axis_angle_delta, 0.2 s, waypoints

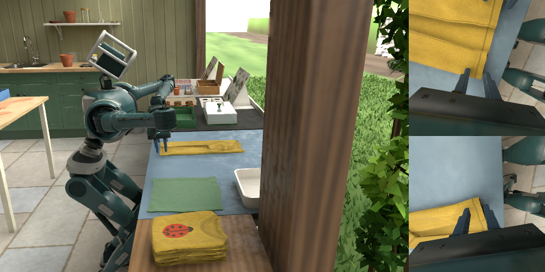R 275 -63 833, 8 14 -99, -100 0 -8, 31. L 275 79 834, 9 -14 -99, -100 -3 -9, 31. Base. Camera 372 -1655 1454, 7 94 -33, 100 -8 -1

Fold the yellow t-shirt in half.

right position: 0.0 0.0 -0.5
left position: 0.0 0.0 -0.5
base: 0.0 0.0 0.0
